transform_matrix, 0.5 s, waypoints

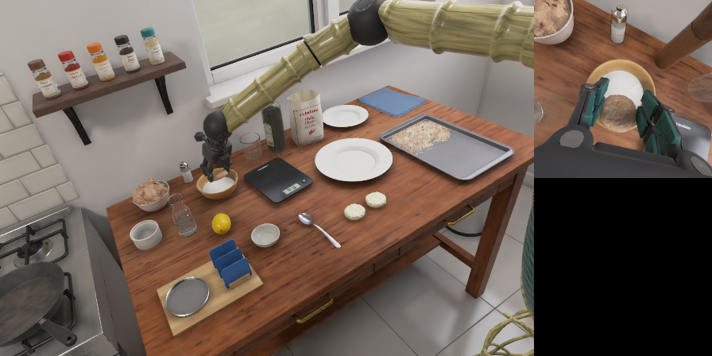R 1026 -207 965, 43 -16 -89, -36 -93 0, 55. Base. Camera 292 495 1632, 48 -64 -60, -85 -49 -16
matrix: 0.827 -0.359 0.433 1.026 -0.320 -0.934 -0.163 -0.207 0.463 -0.004 -0.886 0.965; gripper: 0.055
base: 0.000 0.000 0.000

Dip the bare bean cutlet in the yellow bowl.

matrix: 0.810 -0.358 0.464 1.030 -0.311 -0.934 -0.176 -0.210 0.496 -0.002 -0.868 0.961
